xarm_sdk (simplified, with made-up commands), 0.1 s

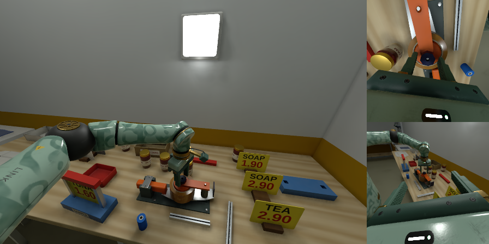R 359 -298 1152, 49 86 -14, 85 -44 28, 110. L 549 89 925, 0 -1 -100, -92 39 0, 50. Base. Camera 177 16 1356, 89 16 -42, 18 -98 0
right.set_servo_cartesian([359.0, -297.6, 1151.8, 117.4, -71.9, 123.9])
right.set_gripper_position(850)
left.set_servo_cartesian([549.1, 88.7, 925.3, -179.8, -0.4, -112.9])
left.set_gripper_position(389)
base.move(0.0, 0.0, 0.0)

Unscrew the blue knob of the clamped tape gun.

right.set_servo_cartesian([359.0, -297.7, 1151.8, 117.4, -71.9, 123.9])
left.set_servo_cartesian([548.6, 88.4, 923.8, -179.8, -0.5, -140.4])
